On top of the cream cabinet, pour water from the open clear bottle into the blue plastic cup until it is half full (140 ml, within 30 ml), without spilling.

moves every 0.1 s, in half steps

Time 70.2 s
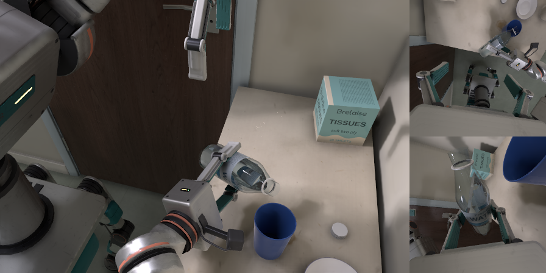C546 R512627353552516584524592468060e427632233 L500575372500600500472500404144e476536448

R495508507534500523500
R497502507532500524500
R499494504529500520500
R498488502522500516500
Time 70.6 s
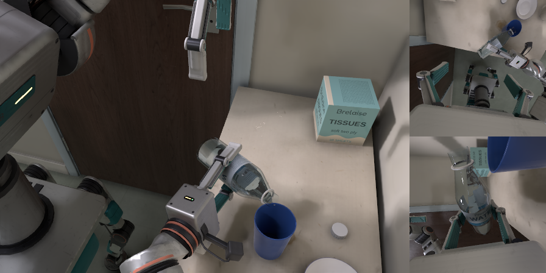C546 R511628355550508586511598484060e424638235 L500574372500600500472500404144e476536448

R498488500517500511500
R498490500
R498492500507500505500
hold
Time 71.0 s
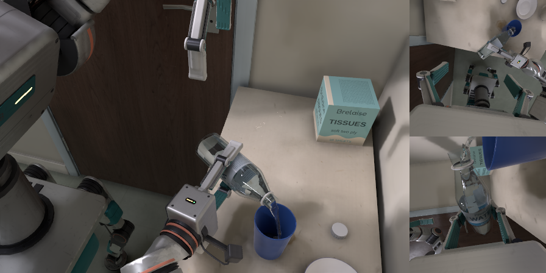C546 R511626355550504586506599492060e424640236 L500575372500600500472500404144e476536448

R500494500
R500496500502500502500
R500496500502500502500
R500496500502500502500
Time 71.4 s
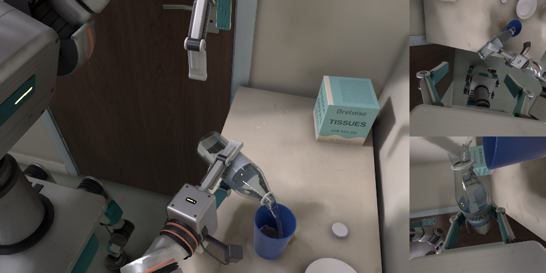C546 R511626355550503586505600493060e423640236 L500575372500600500472500404144e476536448

R500496500502500502500
R500496500502500502500
R500496500502500502500
R500496500502500502500
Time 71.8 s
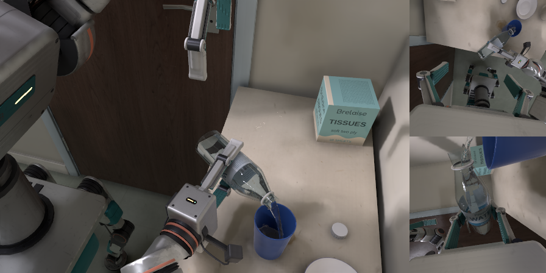C546 R511625355550503587504600495060e423640236 L500575372500600500472500404144e476536448

R500496500502500502500
R500496500502500502500
R500496500502500502500
R500496500502500502500
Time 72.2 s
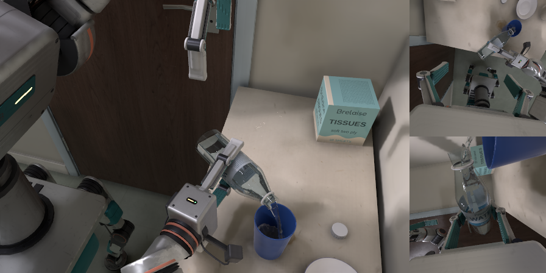C546 R511625355550502587503600496060e423641237 L500575372500600500472500404144e476536448

R500496500502500502500
R500494500502500502500
R500494500502500502500
R500494500502500502500
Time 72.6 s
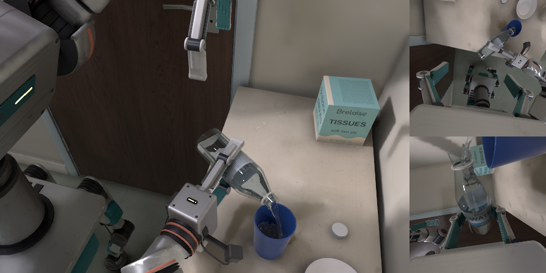C546 R511624355550501587502600497060e423641237 L500575372500600500472500404144e476536448

R500496500502500502500
R500496498502500502500
R500496498502500502500
R500496498502500502500
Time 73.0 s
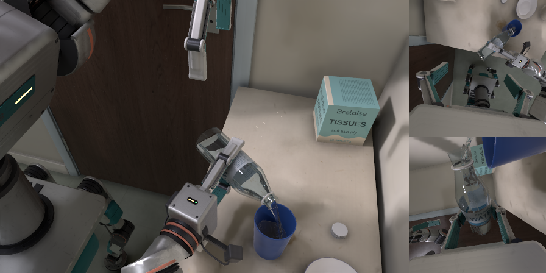C546 R511624355550501587501600498060e423641237 L500575372500600500472500404144e476536448

R500496500502500502500
hold
R500502500498500498500
R500508500493500495500
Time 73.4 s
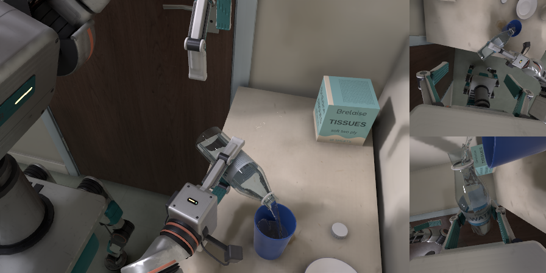C546 R511624355550500587501600499060e423641237 L500575372500600500472500404144e476536448

R500516500485500489500
R500524500478500484500
R500526500471500480500
R500526498467500479500
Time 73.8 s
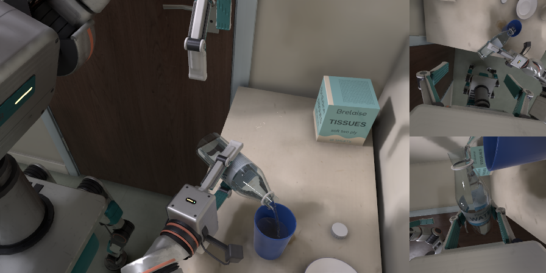C546 R511627355550505586508599489060e424639236 L500575372500600500472500404144e476536448

R503520495464500477500
R503518493464500477500
R505512493469500478500
R505508493476500483500
